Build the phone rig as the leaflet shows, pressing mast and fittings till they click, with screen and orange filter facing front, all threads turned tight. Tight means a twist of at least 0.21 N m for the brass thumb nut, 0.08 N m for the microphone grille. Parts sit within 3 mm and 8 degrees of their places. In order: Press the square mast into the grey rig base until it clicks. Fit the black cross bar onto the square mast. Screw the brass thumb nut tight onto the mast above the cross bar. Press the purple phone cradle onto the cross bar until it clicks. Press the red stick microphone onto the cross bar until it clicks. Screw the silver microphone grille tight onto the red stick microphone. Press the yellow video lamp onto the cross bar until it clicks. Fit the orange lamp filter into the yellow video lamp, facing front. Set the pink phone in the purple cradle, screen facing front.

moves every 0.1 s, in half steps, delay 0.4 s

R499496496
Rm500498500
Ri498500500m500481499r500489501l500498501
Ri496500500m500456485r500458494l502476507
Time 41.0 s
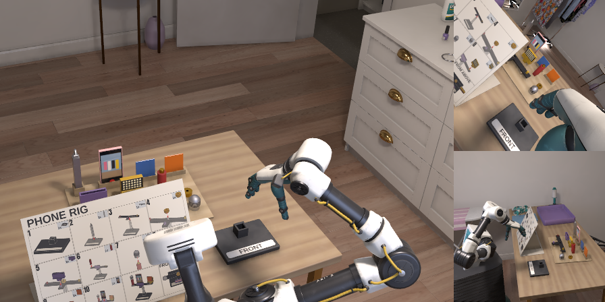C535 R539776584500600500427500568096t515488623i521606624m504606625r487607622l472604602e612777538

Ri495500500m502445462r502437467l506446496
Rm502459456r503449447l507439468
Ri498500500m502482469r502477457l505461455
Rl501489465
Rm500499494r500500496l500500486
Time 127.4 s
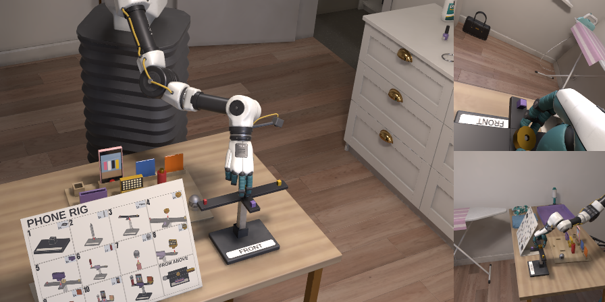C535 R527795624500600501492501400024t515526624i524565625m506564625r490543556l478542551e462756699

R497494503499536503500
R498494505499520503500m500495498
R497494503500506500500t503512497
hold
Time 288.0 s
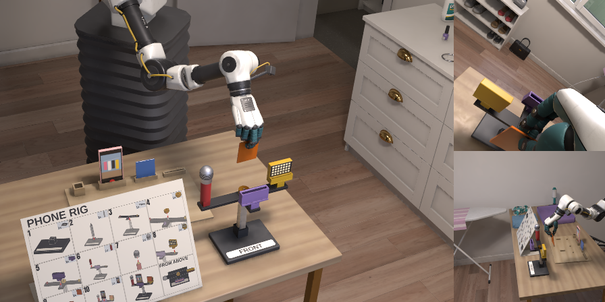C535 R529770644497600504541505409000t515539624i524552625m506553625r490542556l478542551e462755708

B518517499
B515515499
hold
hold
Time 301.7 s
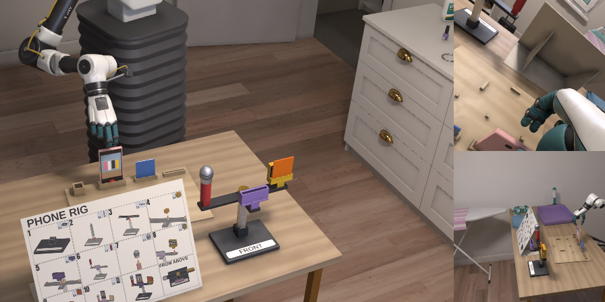C535 R426795675500600500537500407030t515524624i524569625m506570626r490540566l479539560e360766751

R556488564
R550494560501498502500
R535506542
R518518521
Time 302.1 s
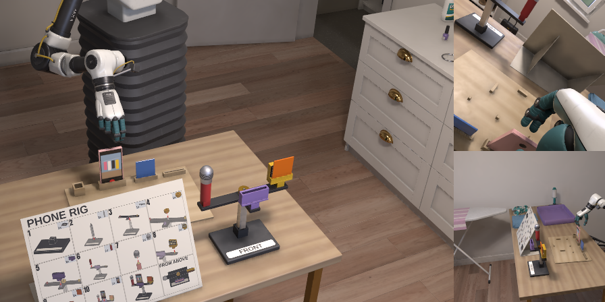C535 R432793683500600500538500407030t515524624i524569625m506570626r490540566l479539560e367772757

R507516506
hold
hold
hold
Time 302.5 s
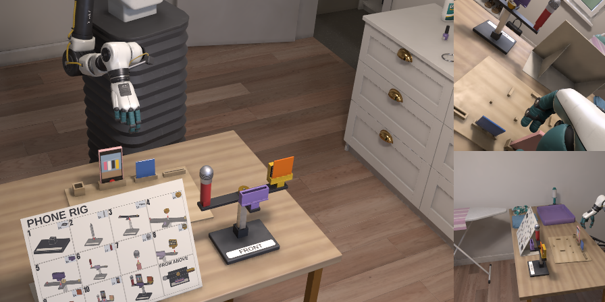C535 R441794693500600500538500408030t515524624i524569625m506570626r490540566l479539560e389782771

R490496485
R475496467
R457498448500502500500
R449500438
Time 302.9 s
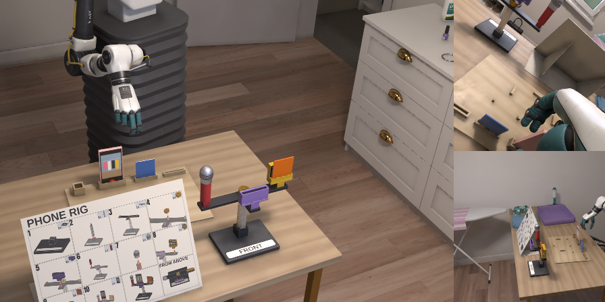C535 R441795694500600500538500408030t515524624i524569625m506570626r490540566l479539560e390783773

R448502434
R452508439499502498500
R471526464
R493542488
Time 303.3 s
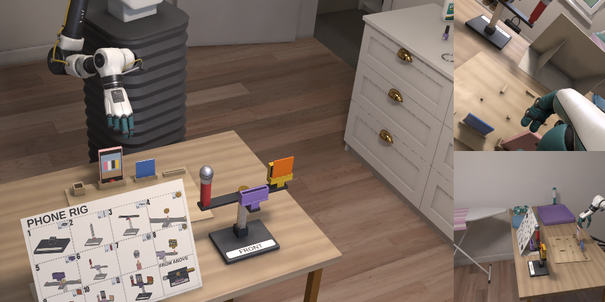C535 R434795685500600500538500407030t515524624i524569625m506570626r490540566l479539560e378779765

R503544501
R503536503
R501520502
hold
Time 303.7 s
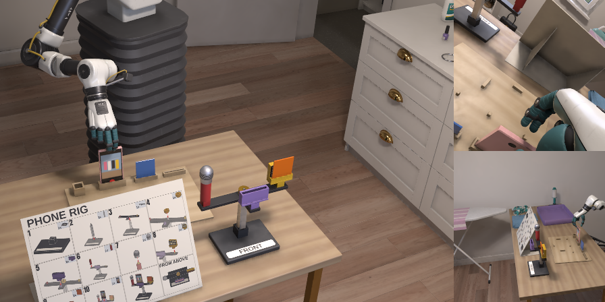C535 R426800675501600501537500407030t515524624i524569625m506570626r490540566l479539560e361767753

hold
R503498501
Rt500505500i500495500m500494500
hold
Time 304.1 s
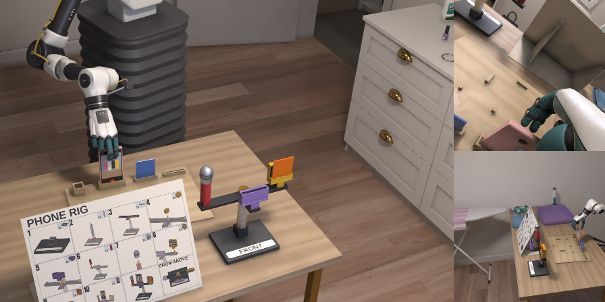C535 R426806675500600500537500407030t515524624i524569625m506570626r490540566l479539560e364771757

Rt500505500i500495500m500494500
Rt500505500i500495500m500494500
Rt500504500i500495500m500494500
Rt500505500i500495500m500494500
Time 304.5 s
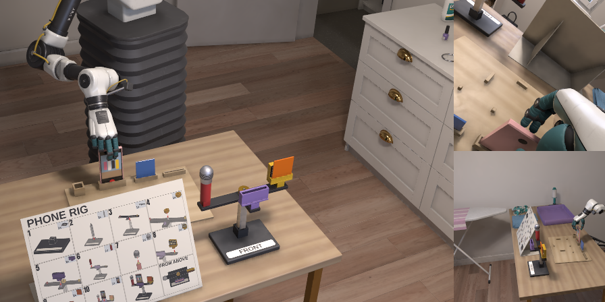C535 R426806675500600500537500407025t515526625i524566625m506567626r490540566l479539560e364771757

Rt500505500i500495500m500494500
Rt500505500i500495500m500494500
Rt500505500i500495500m500494499
Rt500500499i500494500m500499499
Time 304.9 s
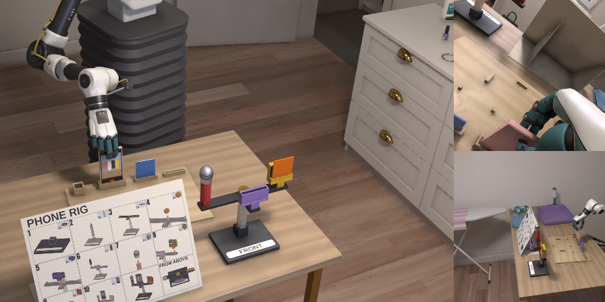C535 R426806675500600500537500407013t515532625i524560625m506559626r490540566l479539560e364771757

Rt500505498i499498499m500497498
Rt501511496i498497498m500495497r500501499l500500498
Rt502517495i498496498m499493497r500500497l501500497
Rt502518495i499494498m499492497
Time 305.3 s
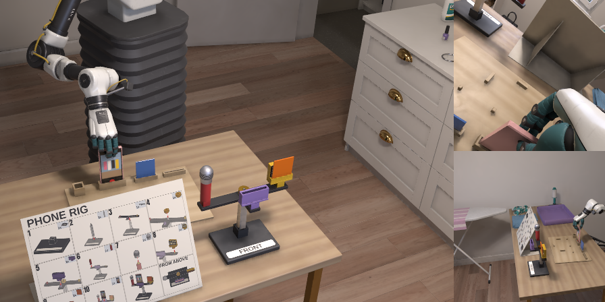C535 R426806675500600500537500407005t515534625i524555626m506555627r490540566l479539560e364771757

R503492501t501516495i499493497r500500497l501501497
R502474499m500491496r500500497
R502448493l500500498
R496426474500504500500r500500497l500500498
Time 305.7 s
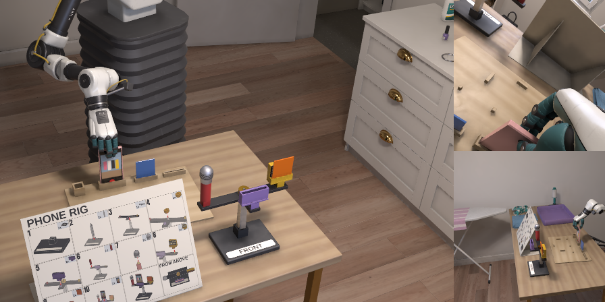C535 R426806675500600500537500407004t515536624i524555626m506555626r490540564l479539558e364771757

R491418452501508502500
R489424436501512502500r500501497l500501498
R489436430500514500500
R491452441500510500500
